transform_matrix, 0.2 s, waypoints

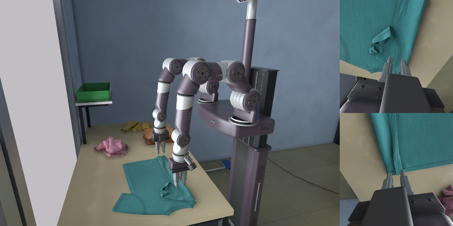R 395 -92 61, -1 0 -100, 100 5 -1, 23. L 383 229 61, 1 0 -100, -100 -6 -1, 23. Base. Camera 644 975 639, -26 -92 -30, -96 28 0
right matrix: -0.051 0.999 -0.006 0.395 0.999 0.051 0.001 -0.092 0.001 -0.006 -1.000 0.061; gripper: 0.023
left matrix: 0.060 -0.998 0.007 0.383 -0.998 -0.060 0.001 0.229 0.000 -0.007 -1.000 0.061; gripper: 0.023
base: 0.000 0.000 0.000

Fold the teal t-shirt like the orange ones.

right matrix: -0.052 0.999 -0.003 0.410 0.999 0.052 -0.001 -0.103 -0.001 -0.003 -1.000 0.074; gripper: 0.026
left matrix: 0.061 -0.998 0.007 0.410 -0.998 -0.061 0.001 0.230 0.000 -0.007 -1.000 0.074; gripper: 0.027
